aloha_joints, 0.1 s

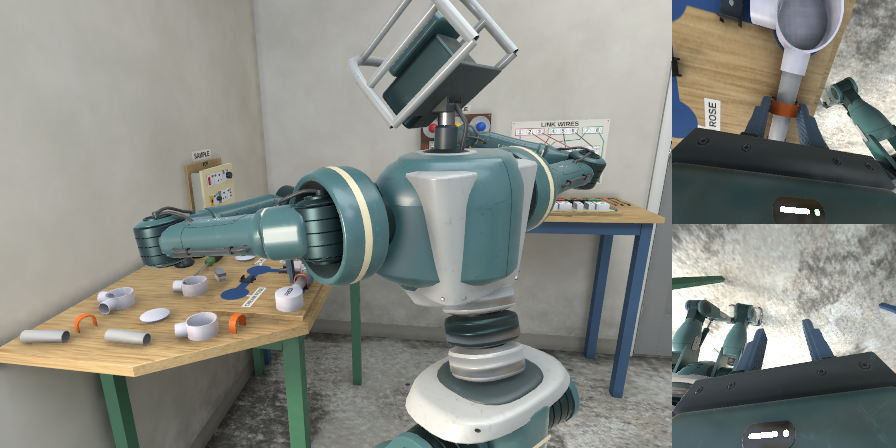R joints 110 89 -90 123 -79 104 -163, 325 -384 1002, 5 2 -100, 31 -95 0, 50. L joints 80 42 -83 122 -101 86 -144, 387 109 888, 11 -12 -99, -69 -72 0, 36. Torso joints 339. Base. Camera -450 519 1277, 82 -51 -26, -53 -84 -4
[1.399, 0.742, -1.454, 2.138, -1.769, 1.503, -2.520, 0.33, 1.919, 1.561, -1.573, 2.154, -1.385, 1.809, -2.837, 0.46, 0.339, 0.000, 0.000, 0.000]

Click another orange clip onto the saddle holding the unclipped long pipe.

[1.343, 0.838, -1.445, 2.240, -1.898, 1.371, -2.505, 0.00, 1.918, 1.560, -1.574, 2.151, -1.386, 1.809, -2.839, 0.46, 0.339, 0.000, 0.000, -0.001]
